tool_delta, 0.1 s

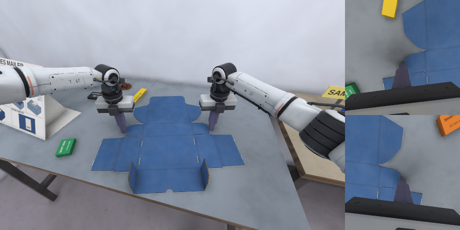R 174 478 448, 1 100 0, 100 -1 4, 0. L -215 476 432, -1 100 0, 100 1 5, 0. Base. Head 0 42. Camera 1291, 0 67 74, 100 0 0

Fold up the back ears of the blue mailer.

R500495489502500499500 L500505489499500501500 B500500500
